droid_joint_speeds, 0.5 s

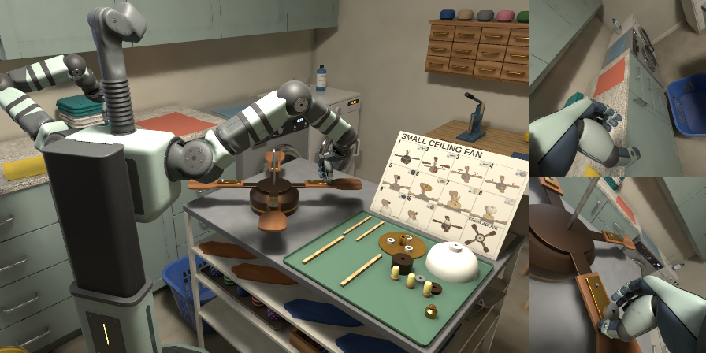R joints 146 44 -31 82 -33 -38 -66, 471 -491 117, 0 -1 -100, 81 59 0, 33, tips 13 16 104, 17 62 105, 4 62 105, -11 62 102. L joints 170 62 44 123 79 -9 -28, 425 330 283, 0 0 -100, -99 -17 0, 48, tips 13 -9 104, 17 -70 106, 4 -70 105, -10 -71 103. Torso joints 727. Base. Camera -811 -653 712, 87 26 -42, 28 -96 -1

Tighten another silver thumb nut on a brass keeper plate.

[-0.18, 0.10, 0.17, -0.29, -0.16, -0.36, -0.16, 0.61, 0.001, 0.003, 0.000, 0.000, -0.003, 0.000, 0.000, -0.002, 0.000, 0.000, -0.004, 0.000, 0.00, 0.00, 0.00, 0.00, 0.00, 0.00, 0.00, 0.40, 0.000, 0.000, 0.000, 0.000, 0.000, 0.000, 0.000, 0.000, 0.000, 0.000, 0.000, 0.000, 0.000, 0.000, 0.000, 0.000]
